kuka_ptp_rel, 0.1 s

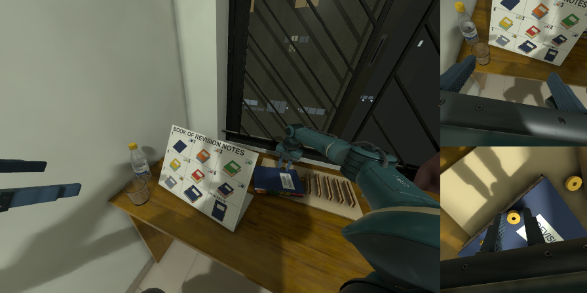R joints 68 55 -73 45 83 -80 -130, 517 -551 803, 0 0 -100, -88 -47 0, 29. L joints 52 60 -17 135 -92 81 13, 403 175 1113, 54 -56 -63, -75 -67 -5, 110. Torso joints 357. Base. Camera 111 -34 1305, 77 -32 -55, -38 -93 0

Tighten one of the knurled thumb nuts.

R: PTP_REL {A1 -0.19, A2 0.15, A3 0.33, A4 0.35, A5 -0.17, A6 0.08, A7 -8.05}
R: GRIP(0.0)
